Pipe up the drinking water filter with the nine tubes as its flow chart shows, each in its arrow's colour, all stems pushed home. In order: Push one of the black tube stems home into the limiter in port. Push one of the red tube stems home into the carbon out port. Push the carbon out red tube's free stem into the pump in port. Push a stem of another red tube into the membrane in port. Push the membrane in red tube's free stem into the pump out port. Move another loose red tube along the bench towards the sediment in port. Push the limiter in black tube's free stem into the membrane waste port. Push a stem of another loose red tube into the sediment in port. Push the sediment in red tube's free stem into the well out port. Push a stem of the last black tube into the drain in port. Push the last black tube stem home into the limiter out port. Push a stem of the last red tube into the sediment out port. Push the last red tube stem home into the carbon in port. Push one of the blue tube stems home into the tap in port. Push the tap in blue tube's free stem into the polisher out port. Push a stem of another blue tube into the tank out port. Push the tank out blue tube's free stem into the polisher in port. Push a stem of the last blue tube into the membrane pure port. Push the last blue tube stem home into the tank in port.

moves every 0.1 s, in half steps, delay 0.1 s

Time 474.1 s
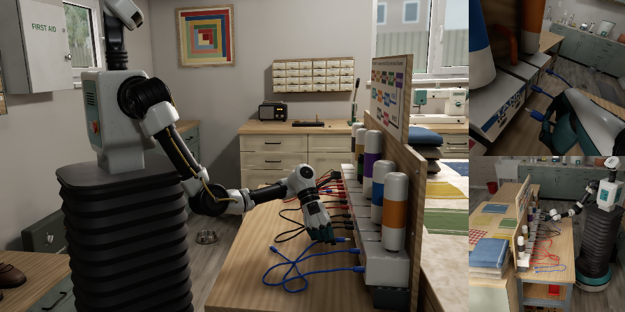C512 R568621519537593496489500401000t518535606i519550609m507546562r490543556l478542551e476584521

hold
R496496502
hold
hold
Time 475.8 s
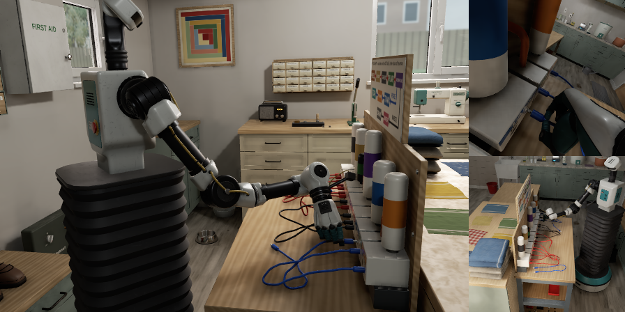C512 R573621517529596496486500401000t518535606i519550609m507546562r490543556l478542551e485579524

R518492500499500492500t503521487i505480483
R520492501501500493500t503524484i506478480
R520490501500500494500t503526482i506476477
R524488499t504528479i507475474
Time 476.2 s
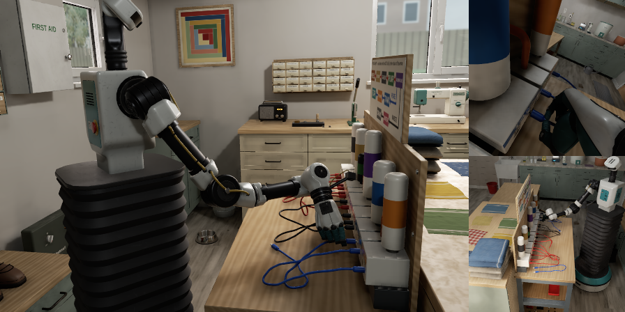C512 R575621517532595496486500401000t518535606i519550609m507546562r490543556l478542551e485578524

R527488499
R528488498i507474475
Rt504527480i507474475
R518488500
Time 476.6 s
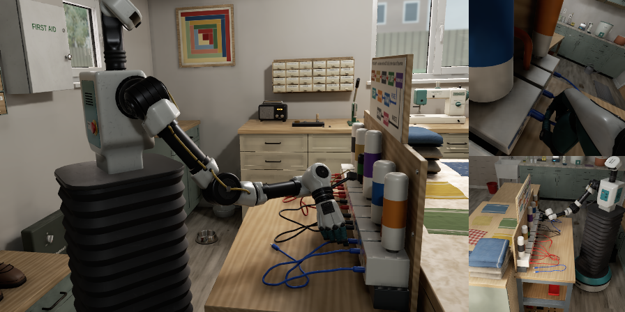C512 R576621517532595495486500401000t517537606i519551608m507546562r490543556l478542551e486577525

R508492499
R500494497
R498494499
R498494499
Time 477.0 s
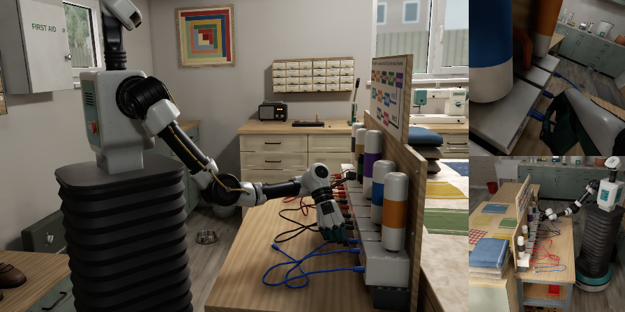C512 R576621517533594496487500401000t517537606i519551608m507546562r490543556l478542551e485578524

hold
hold
Rt504524482i506477478m500499501l500499501
Rt502512492i503491490m500500502r501498503l501498502
Rt500497499i499509498m500497507r501497506l501499504
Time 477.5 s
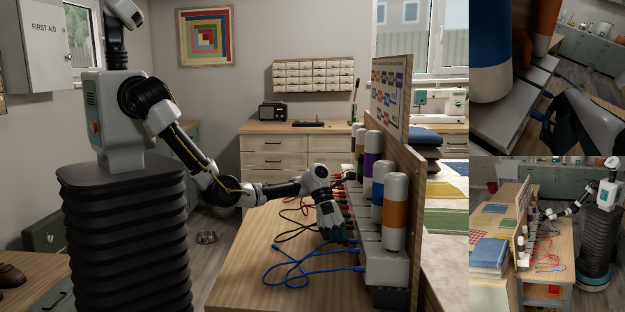C512 R576621517533594496487500401000t518536606i519551608m507545563r490543556l478542551e485578524

R498496499t500491502i498516500m500499510r500498509l501499505
Rt500489503i498516500
Rt500491502i499509501
Rt500498499i500502500m499500502l500500502
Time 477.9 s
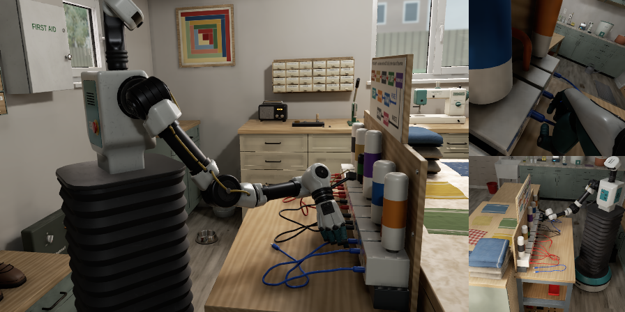C512 R576621516534594495486500401013t517527608i517567607m507544573r490540565l479540557e485578524

hold
Rt500502499i500499500m500500501l500500502
R496494502
R495490503l500499501
R493480502
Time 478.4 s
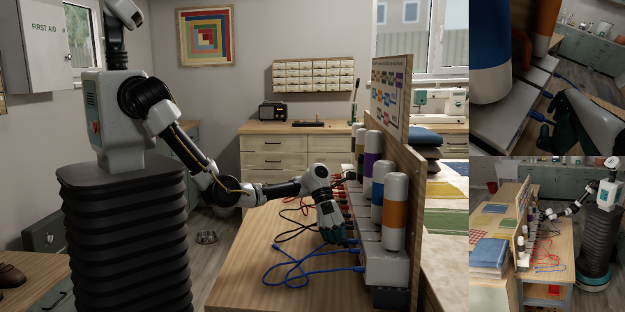C512 R576621516534594495486500401013t517527606i517567608m506544574r490540566l478540559e485578524

R493470502
R494460500l501500500
R489462504500496500500
R482470506500488500500
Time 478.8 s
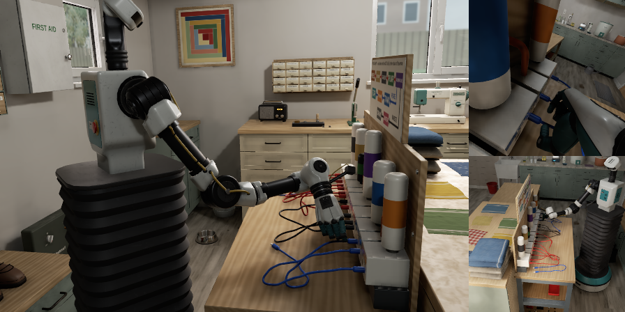C512 R575616517534594496486500401013t517527606i517567608m506544574r490540566l479539559e485579523

R472482511498474499500
R463492516500458497500
R456500521500444497500
R452506522500438497500
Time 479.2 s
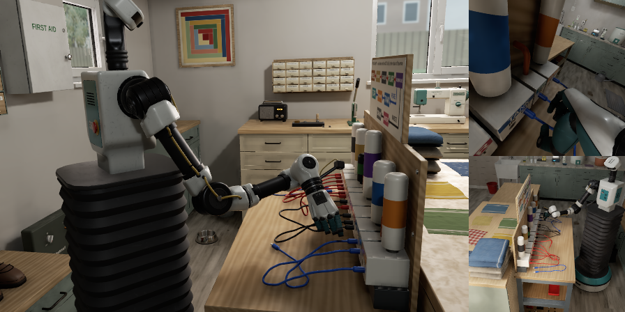C512 R570613519535594502506500400013t517527606i517567608m506544574r490540566l479539559e479582518

R455508522500434497500
R455512522500434497500
R456512523501434498500
R455514525503432497500
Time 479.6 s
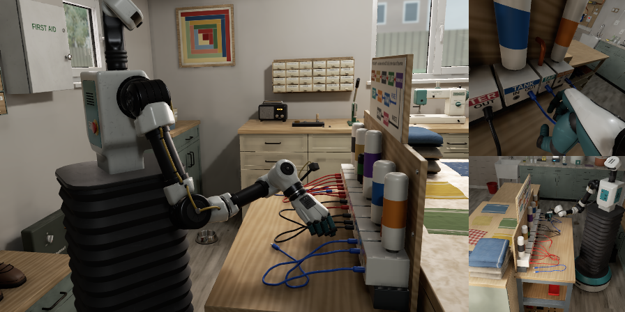C512 R562615524532593516547499412013t517527606i517567608m506544574r490540566l479539559e464587506

R458514525503434497500
R456516523503432497500
R459516523503434500500
R458516525503432500500
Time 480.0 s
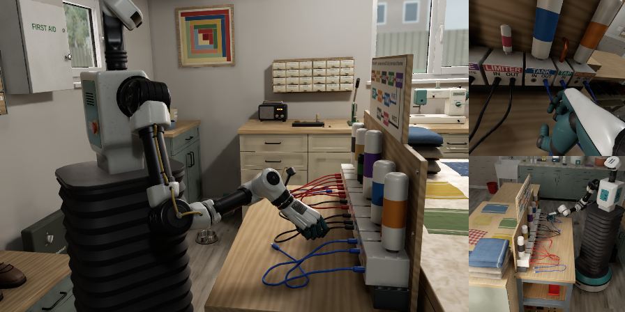C512 R553619528524593530580499440013t517527606i517567608m506544574r490540566l479539559e453585491

R460516526504434498500
R460518526504434498500
R461518524504434498500
R462518526503434500500
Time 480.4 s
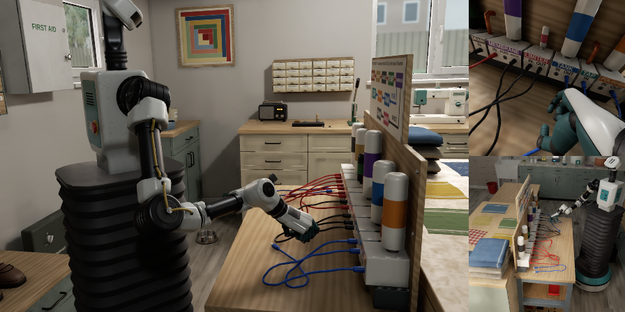C512 R545622533509592539598499480013t517527606i517567608m506544574r490540566l479539559e449578476

R464518524503434500500
R465516523504438501500
R469514521504444501500
R473514519502452501500
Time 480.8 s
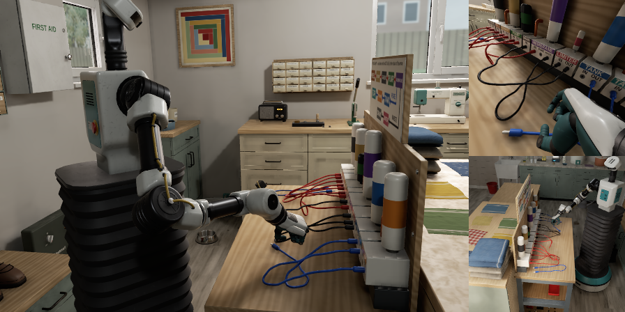C512 R537626538492591541598498522013t517527606i517567608m506544574r490540566l479539559e451570467

R479512516502460501500
R484508513502468501500
R489504509500478500500
R495500506500490500500
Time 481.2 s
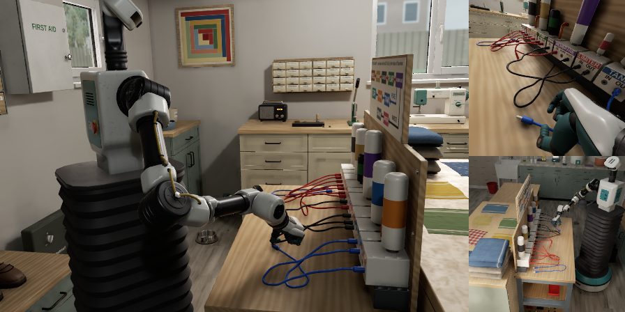C512 R533628540482590539589498545013t517527606i517567608m506544574r490540566l479539559e455567465

R497498503
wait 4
R500498503
R502498504
hold
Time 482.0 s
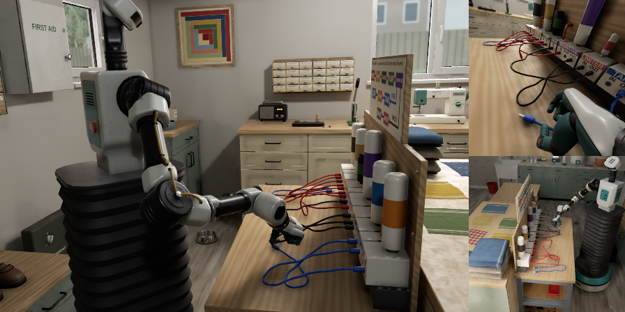C512 R532629540481590539588498548013t517527606i517567608m506544574r490540566l479539559e456567465

hold
hold
R495514512498500499500
R490530521t500503499i500497499m500500499
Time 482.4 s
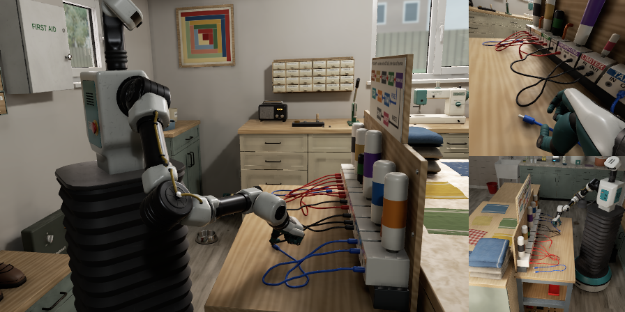C512 R533629541481590539588498548013t517527606i517567608m506544574r490540566l479539559e456567465

R487544528496500499500t500501500i500499500m499500500
R489544525t500504499i500497499m500500499r500500499
R491542516t500500501i500500501m500500501r500500501
R495532509t500499500
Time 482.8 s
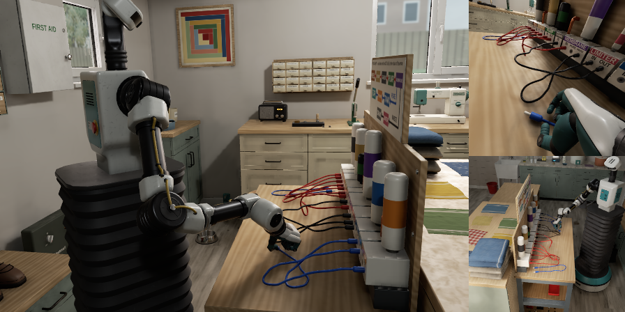C512 R531637545481591537588499548009t517530606i518565607m506544573r490540566l479539559e451576474

R497518503
R500506503t500499500
hold
hold
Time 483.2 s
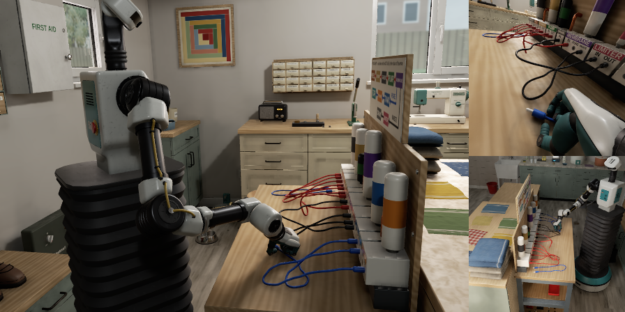C512 R530640546482591537588498548011t518529606i518565608m506544574r490540567l479539559e450578477

Rt500504501i500495500
hold
Ri501495500
Rt500503500i501495500
Ri500495500
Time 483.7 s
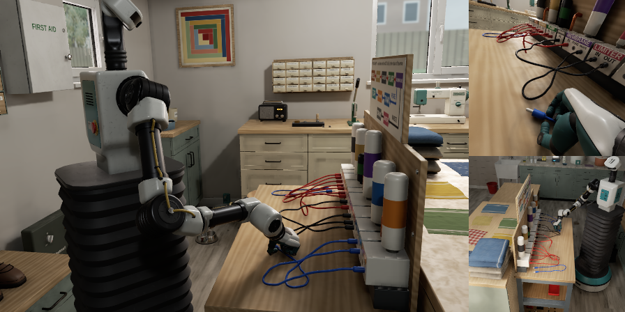C512 R530640545482591537588498548006t518531606i518560608m506544574r490540567l479539559e450578477

Rt499499500i500495500
Rt499497500i500495500
Rt499497501i500495500
hold
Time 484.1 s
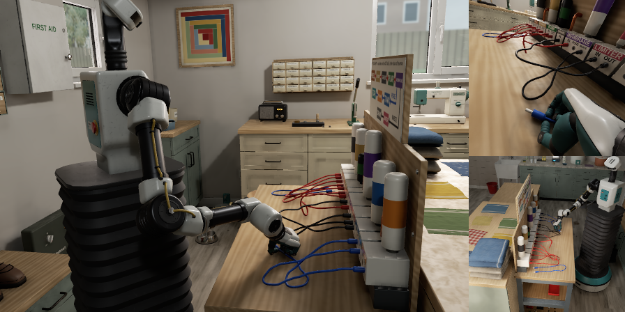C512 R531640546482591537588498548002t518532605i519555608m506544574r490540567l479539559e450579477

Ri500496500
Ri500496499
Ri501496499
Rt500509496i502491494m500500498r500500498l500500499
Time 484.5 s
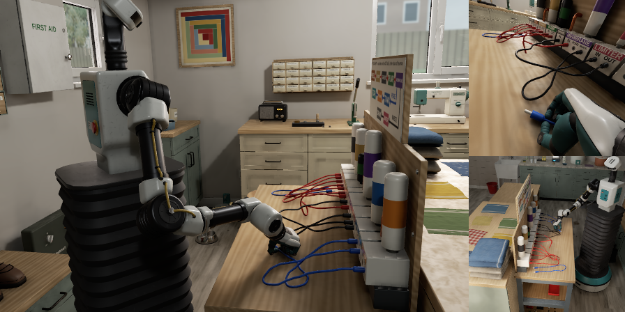C512 R531640546482591537588498548001t518531606i519551608m506544574r490540567l479539559e450579477

Rt502520490i504483486m500500497r500500497l500500497
Rt503528483i506477478m500500497r500500497
Rt503527483m500500497r500500497l501500497
Rm500500497r500500497
